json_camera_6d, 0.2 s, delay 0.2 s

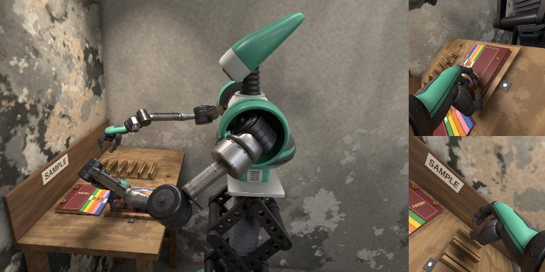R -443 59 1204, -39 88 28, -91 -32 -26, 21, tips 15 29 125, 24 65 125, 6 65 125, -10 40 66, -21 39 60. L -312 265 989, -7 93 35, -49 28 -83, 6, tips 17 -32 106, 22 -61 108, 7 -45 63, -10 -42 56, -22 -42 51. Base. Camera 1500, 6 -94 -35
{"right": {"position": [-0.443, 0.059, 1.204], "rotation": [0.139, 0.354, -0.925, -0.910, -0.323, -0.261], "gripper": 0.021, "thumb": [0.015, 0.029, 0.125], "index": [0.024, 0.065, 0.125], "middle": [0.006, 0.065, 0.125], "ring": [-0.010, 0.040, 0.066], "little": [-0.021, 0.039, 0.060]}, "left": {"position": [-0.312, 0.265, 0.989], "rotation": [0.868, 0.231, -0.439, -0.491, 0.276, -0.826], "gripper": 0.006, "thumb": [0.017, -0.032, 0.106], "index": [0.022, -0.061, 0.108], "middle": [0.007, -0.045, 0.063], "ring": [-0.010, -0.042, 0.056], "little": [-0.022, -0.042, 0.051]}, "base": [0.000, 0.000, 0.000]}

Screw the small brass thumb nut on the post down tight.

{"right": {"position": [-0.444, 0.059, 1.205], "rotation": [0.140, 0.353, -0.925, -0.910, -0.324, -0.261], "gripper": 0.022, "thumb": [0.015, 0.029, 0.125], "index": [0.024, 0.065, 0.125], "middle": [0.006, 0.065, 0.125], "ring": [-0.010, 0.040, 0.066], "little": [-0.021, 0.039, 0.060]}, "left": {"position": [-0.311, 0.265, 0.990], "rotation": [0.491, 0.334, -0.805, -0.869, 0.123, -0.479], "gripper": 0.000, "thumb": [0.021, -0.047, 0.098], "index": [0.021, -0.047, 0.100], "middle": [0.007, -0.045, 0.063], "ring": [-0.011, -0.043, 0.056], "little": [-0.022, -0.042, 0.051]}, "base": [0.000, 0.000, 0.000]}
